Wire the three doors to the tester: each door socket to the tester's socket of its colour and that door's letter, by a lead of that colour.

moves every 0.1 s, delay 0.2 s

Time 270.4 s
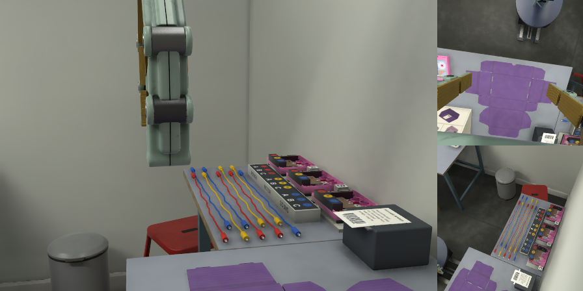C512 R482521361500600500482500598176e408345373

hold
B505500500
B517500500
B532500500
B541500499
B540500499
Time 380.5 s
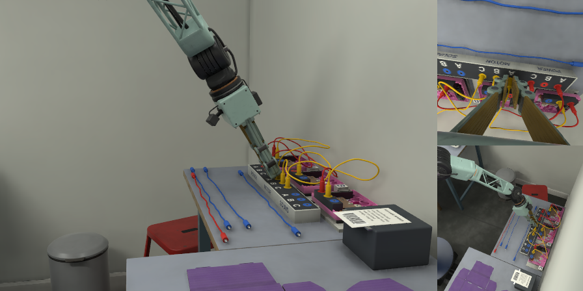C512 R534579547549587509482500598011e429427478

hold
R498499499
R497495499
R493490500500501501500
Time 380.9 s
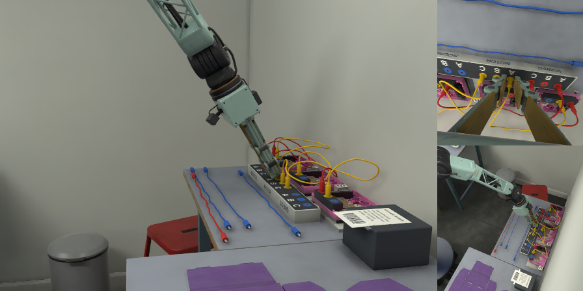C512 R534578547549586508482501598021e429427478

R488484501500502503500
R482481503499505506500
R477481505498508511500
R472485510498512516500
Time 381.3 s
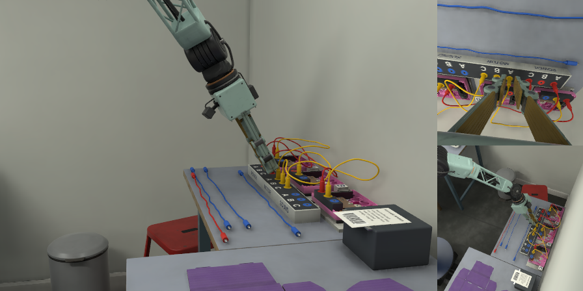C512 R531575547548587508483500599021e427424477

R468488513498515522500
R465490517499517525500
R465494519501518527500
R468495521503519527500
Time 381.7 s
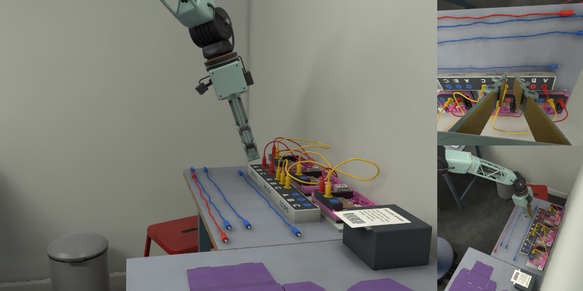C512 R518567551527596499502500600021e424423479

R473497522506521526500
R479500523507522525500
R483502523509523524500
R486505525511523523500
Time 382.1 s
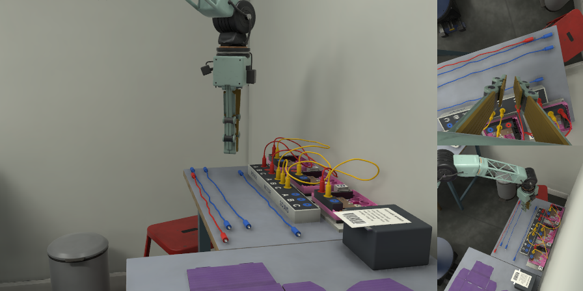C512 R506565560495600501530500595021e431433482

R487505524513524521500
R487505523515524520500
R486505522517525518500
R486506521518525517500
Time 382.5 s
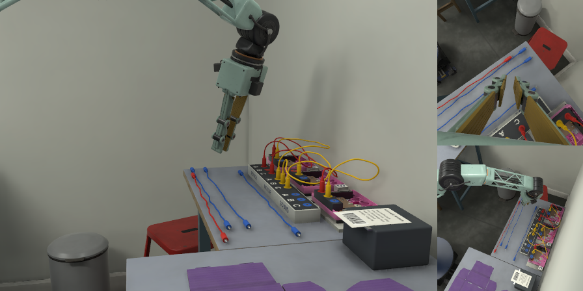C512 R500566570471593520559501581021e441443481

R485506521519525515500
R487507519519524513500
R489509517518522510500
R492512515516520508500
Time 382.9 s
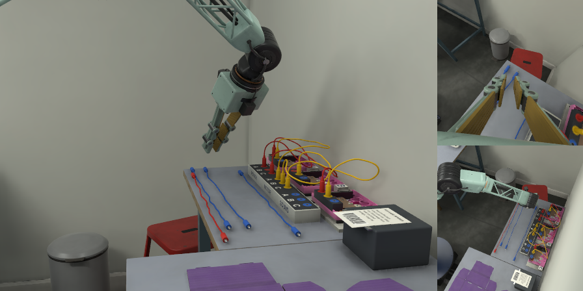C512 R493569579464578552583500556021e445440475

R493515515515518507500
R494517514514517505500
R496518513513516504500
R497515509510512502500
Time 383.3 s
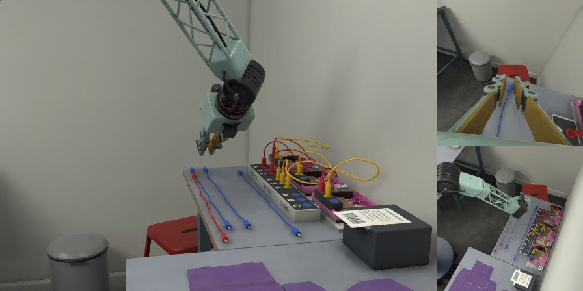C512 R490574586474561575595501532021e445438472

R499511505506508501500
R500505502
hold
R501500500500500500500
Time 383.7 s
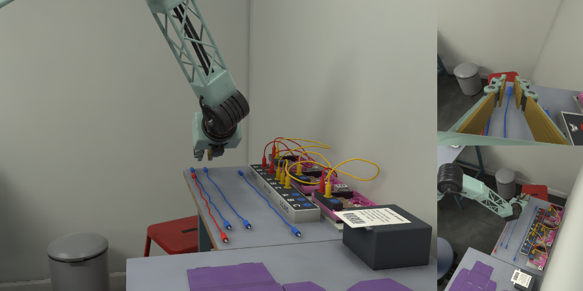C512 R489579589485551585598500518021e446441474

hold
R500502500
R500508500500501500500
R501514500
R501519500501501500500
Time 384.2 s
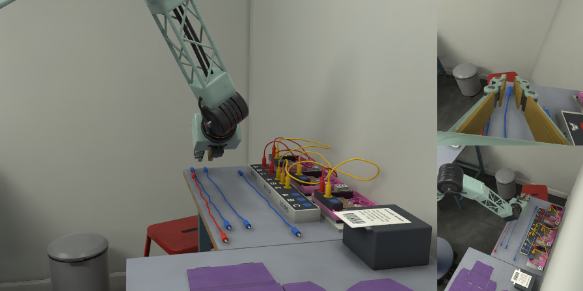C512 R489579589485551585598500517021e446442474

R502518500501501500500
R501515500
R500508500
hold
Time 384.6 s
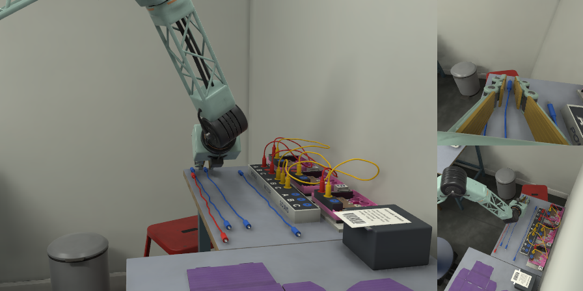C512 R489587590486550586599500516021e448446476

hold
hold
R500500500500500500490
R500500500500500500490
R500501500500500500480
